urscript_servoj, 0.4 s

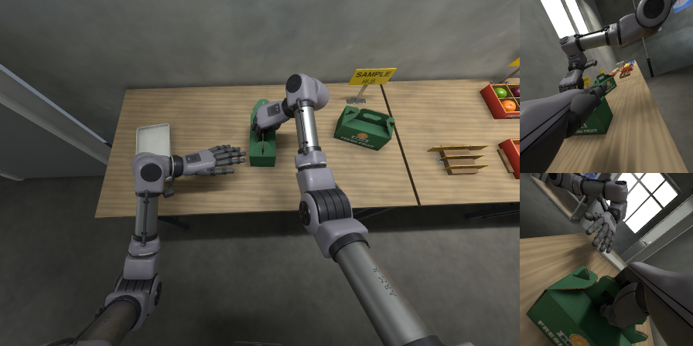R joints 49 -15 53 36 -95 -86, 616 8 108, 10 16 -98, -19 97 14, 0, tips 13 44 122, 21 58 125, 5 56 124, -11 54 121, -30 55 109. L joints 7 13 113 68 -87 -37, 450 142 95, -5 -44 -90, -49 79 -36, 29, tips 55 -104 74, 30 -144 97, 5 -153 102, -20 -145 97, -44 -122 85. Torso joints 457. Base. Head 3 69. Camera 216 3 744, 36 2 -93, 5 -100 0
servoj([0.8615, -0.2606, 0.9326, 0.6231, -1.6647, -1.5054]) # right
rq_move(255) # right
set_thumb([0.013, 0.044, 0.122]) # right
set_index([0.021, 0.058, 0.125]) # right
set_middle([0.005, 0.056, 0.124]) # right
set_ring([-0.011, 0.054, 0.121]) # right
set_little([-0.030, 0.055, 0.109]) # right
servoj([0.1139, 0.2305, 1.9696, 1.1837, -1.5145, -0.6397]) # left
rq_move(177) # left
set_thumb([0.055, -0.104, 0.074]) # left
set_index([0.030, -0.144, 0.097]) # left
set_middle([0.005, -0.153, 0.102]) # left
set_ring([-0.020, -0.145, 0.097]) # left
set_little([-0.044, -0.122, 0.085]) # left
set_torso([0.457])
set_base([0.000, 0.000, 0.0000])
set_head([0.0505, 1.1998])

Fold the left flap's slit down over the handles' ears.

servoj([0.8685, -0.2622, 0.9475, 0.6239, -1.6802, -1.4914]) # right
set_thumb([0.022, 0.080, 0.100]) # right
set_index([0.019, 0.037, 0.115]) # right
set_middle([0.005, 0.044, 0.118]) # right
set_ring([-0.011, 0.049, 0.119]) # right
set_little([-0.030, 0.054, 0.109]) # right
servoj([0.0979, 0.1702, 1.9696, 0.9435, -1.4552, -0.6063]) # left
set_thumb([0.056, -0.104, 0.074]) # left
set_middle([0.005, -0.153, 0.103]) # left
set_little([-0.044, -0.122, 0.086]) # left
